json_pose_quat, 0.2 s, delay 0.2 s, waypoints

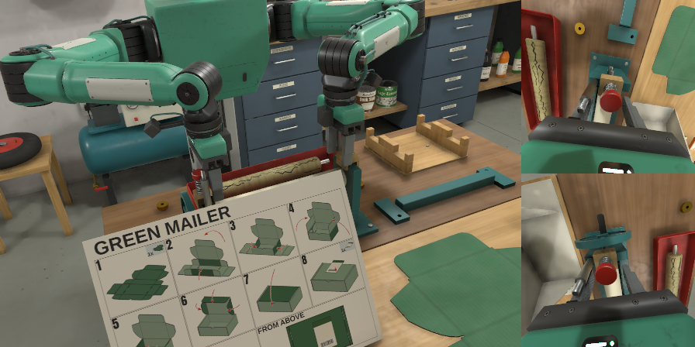R 655 -177 972, 0 0 -100, -100 -1 0, 54. L 654 106 972, 0 0 -100, 100 1 0, 54. Base. Camera 1369 -317 1420, -82 28 -51, 36 93 -8
{"right": {"position": [0.655, -0.177, 0.972], "rotation": [0.000, -0.710, 0.704, 0.000], "gripper": 0.054}, "left": {"position": [0.654, 0.106, 0.972], "rotation": [0.000, -0.704, -0.710, 0.001], "gripper": 0.054}, "base": [0.000, 0.000, 0.000]}

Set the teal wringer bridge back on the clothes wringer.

{"right": {"position": [0.659, -0.168, 1.032], "rotation": [-0.001, -0.715, 0.699, 0.001]}, "left": {"position": [0.651, 0.097, 1.032], "rotation": [0.004, -0.702, -0.712, -0.001]}, "base": [0.000, 0.000, 0.001]}
